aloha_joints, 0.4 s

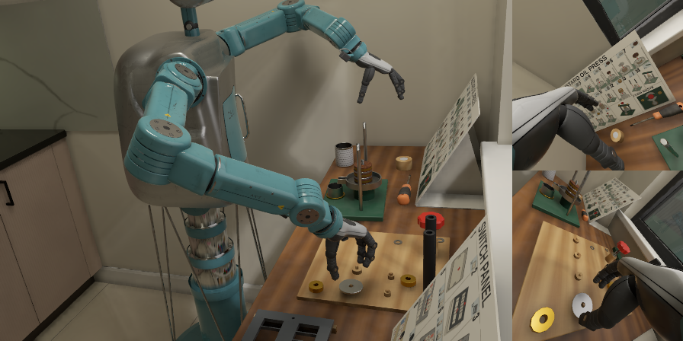R joints 55 86 -81 103 103 -26 -35, 407 -408 68, 0 1 -100, 80 60 1, 60, tips 15 9 124, 24 84 126, 7 84 125. L joints 111 40 -106 108 63 -71 80, 543 165 262, 0 0 -100, -100 -8 0, 96, tips 15 12 123, 24 -105 124, 6 -106 125. Torso joints 338. Base. Camera 380 -1303 680, -14 91 -39, 99 10 -12
[1.940, 0.698, -1.843, 1.888, 1.092, -1.240, 1.390, 1.00, 0.015, 0.012, 0.123, 0.024, -0.105, 0.124, 0.006, -0.106, 0.125, 0.960, 1.494, -1.413, 1.797, 1.797, -0.453, -0.614, 0.63, 0.015, 0.009, 0.124, 0.024, 0.084, 0.126, 0.007, 0.084, 0.125, 0.338, 0.000, 0.000, 0.000]

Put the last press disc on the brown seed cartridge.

[1.940, 0.697, -1.843, 1.888, 1.093, -1.240, 1.390, 1.00, 0.015, 0.012, 0.123, 0.024, -0.105, 0.124, 0.006, -0.106, 0.125, 0.935, 1.475, -1.420, 1.754, 1.849, -0.430, -0.689, 0.63, 0.015, 0.009, 0.124, 0.024, 0.084, 0.126, 0.007, 0.084, 0.125, 0.338, 0.000, 0.000, 0.000]
